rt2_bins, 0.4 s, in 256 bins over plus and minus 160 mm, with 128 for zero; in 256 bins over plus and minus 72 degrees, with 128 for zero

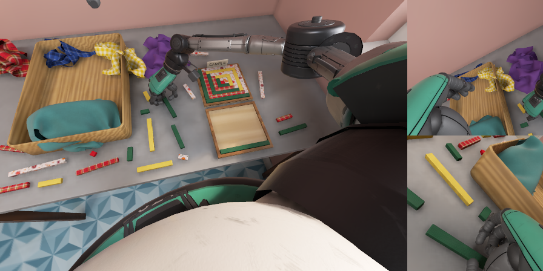R 501 -102 9, -1 -3 -100, -3 100 -3, 12, tips 17 28 106, 17 66 107, 6 43 74, -10 40 67, -22 39 60. L 430 -24 427, 0 0 -100, -100 0 0, 96, tips 15 12 123, 21 -106 124, 4 -106 125, -13 -107 122, -28 -104 102. Base. Head -27 61. Camera 89 -31 548, 37 -23 -90, -46 -89 3

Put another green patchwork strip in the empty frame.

0 129 128 117 128 128 128 223 128 128 128 128 128 128 128 128 128 128 128 128 128 128 128 128 128 128 128 128 128 0 128 128 128 128 128 128 128 128 128 128 128 128 128 128 128 128 128 128 128 128
